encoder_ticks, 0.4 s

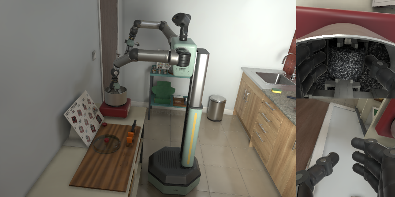R joints 140 62 -130 103 -76 17 22, 554 -395 466, 27 9 -96, -28 96 1, 19, tips 0 -19 145, 23 17 147, 0 18 147, -23 17 146. L joints 92 -4 -127 59 -64 17 -28, 610 42 170, 1 11 -99, 100 -6 1, 59, tips 0 39 144, 23 -38 147, 0 -38 147, -23 -38 146. Torso joints 875. Base. Camera 288 1808 1016, 1 -90 -43, -100 -4 5
3646,2754,573,3220,1188,2244,2300,19,0,-19,145,23,17,147,0,18,147,-23,17,146,3099,2007,599,2720,1325,2242,1734,59,0,39,144,23,-38,147,0,-38,147,-23,-38,146,875,0,0,2048

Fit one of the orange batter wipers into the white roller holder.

3647,2754,573,3221,1188,2244,2300,19,0,-19,145,23,17,147,0,18,147,-23,17,146,3129,2018,615,2748,1305,2248,1740,61,0,40,144,23,-38,147,0,-40,147,-23,-39,146,875,0,0,2048
